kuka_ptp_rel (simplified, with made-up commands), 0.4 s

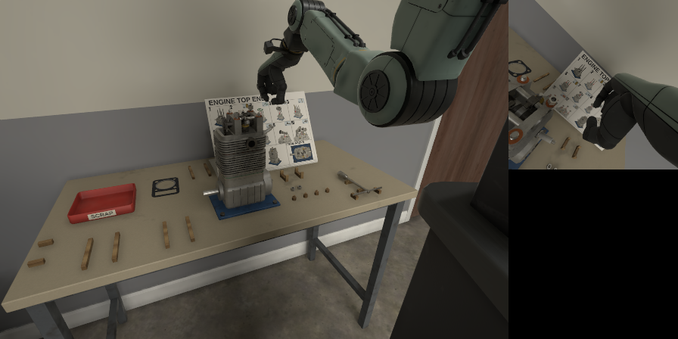R joints -21 10 105 6 -75 -13, 598 232 1042, 8 -1 -100, 84 54 6, 12, tips 22 35 129, 23 79 130, 8 53 89, -14 48 80. Torso joints 830. Base. Camera -214 221 1218, 89 7 -45, 8 -100 -1

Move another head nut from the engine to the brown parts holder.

PTP_REL {A1 -12.53, A2 -0.80, A3 5.28, A4 -17.94, A5 -9.63, A6 28.70}
GRIP(11.7)
